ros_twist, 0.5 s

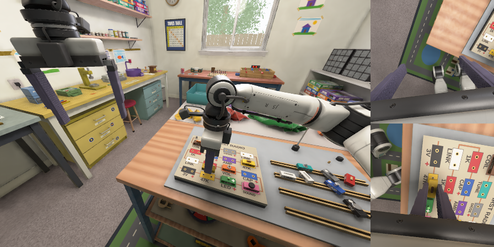R 411 -160 85, 0 0 -100, 85 -53 0, 19. L 487 147 277, 0 0 -100, 0 -100 0, 128. Base. Camera 157 -20 430, 83 -19 -53, -22 -97 0

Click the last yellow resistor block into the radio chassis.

right_twist: {linear: {x: 0.000, y: 0.001, z: -0.035}, angular: {x: 0.00, y: 0.00, z: 0.00}}
right_gripper: {position: 0.000}
left_twist: {linear: {x: 0.000, y: 0.000, z: 0.000}, angular: {x: 0.00, y: 0.00, z: 0.00}}
left_gripper: {position: 0.128}
cmd_vel: {linear: {x: 0.000, y: 0.000}, angular: {z: 0.000}}
